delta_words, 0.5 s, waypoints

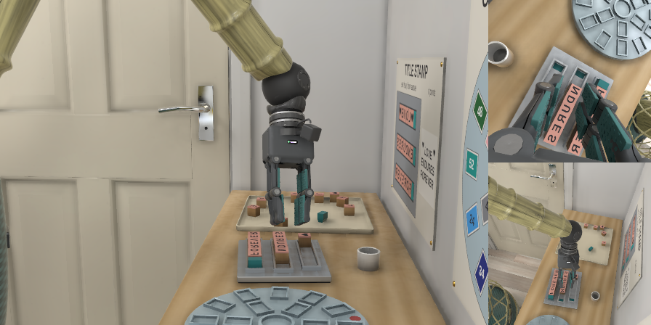R 75 258 905, 0 91 -41, -98 -8 -19, 30. Camera 1150, 0 18 98, 100 1 0

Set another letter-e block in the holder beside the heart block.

R right 57 down 3 away 135 tipaway 8 ccw 47 tipleft 16
